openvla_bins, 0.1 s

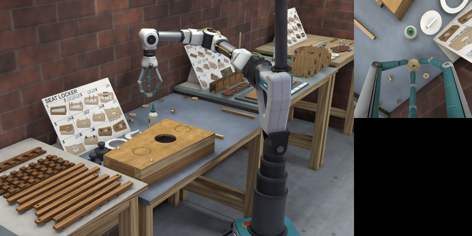R -143 -128 2424, -1 93 37, -93 -15 34, 34, tips 0 -22 199, 22 12 199, -20 11 199. Base. Camera 971, 1 -93 -37

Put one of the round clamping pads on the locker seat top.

130 135 106 128 128 128 27 128 128 128 128 128 128 128 128 128 128 128 128
